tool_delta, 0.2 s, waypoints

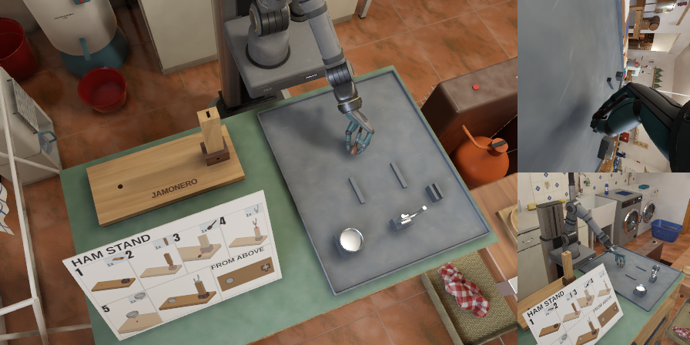R 283 1054 514, -24 71 -67, 94 0 -34, 8, tips 14 25 104, 13 53 105, 5 38 53. Base. Camera 1087, 1 92 39, 100 -1 0

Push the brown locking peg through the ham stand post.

R503500504499500499492t500511497i502489496m500500500 B500499500
